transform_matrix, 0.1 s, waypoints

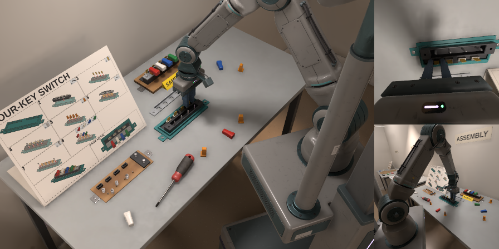R 441 297 37, 0 0 -100, -50 87 0, 19. Base. Camera -538 646 1076, 63 -22 -75, -33 -95 1
matrix: -0.868 -0.496 -0.001 0.441 -0.496 0.868 0.000 0.297 0.001 0.000 -1.000 0.037; gripper: 0.019
base: 0.000 0.000 0.000

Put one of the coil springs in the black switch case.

matrix: -0.869 -0.495 0.000 0.434 -0.495 0.869 0.001 0.306 -0.001 0.000 -1.000 0.057
